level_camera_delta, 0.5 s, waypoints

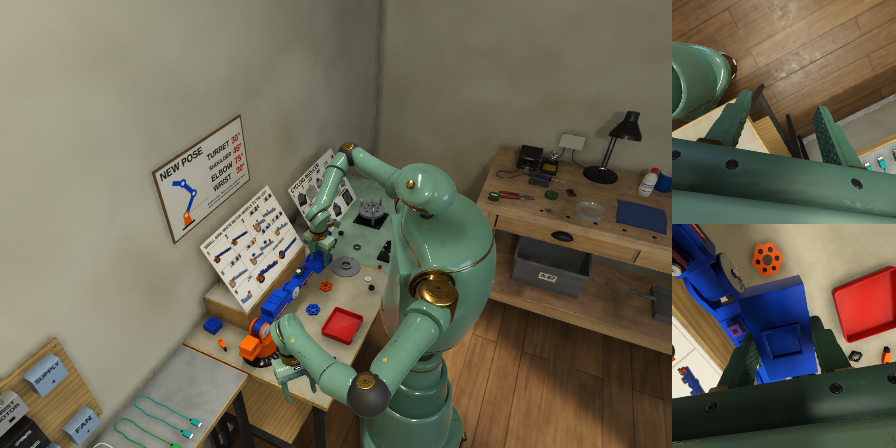R -70 1154 1252, 0 100 -1, 81 -1 -59, 49. L -106 1123 684, 12 96 -24, -91 1 -41, 63. Base. Camera 1354, -1 62 79, 100 1 0

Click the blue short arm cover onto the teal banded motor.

R473500507500480500490 L499500500 B500500500
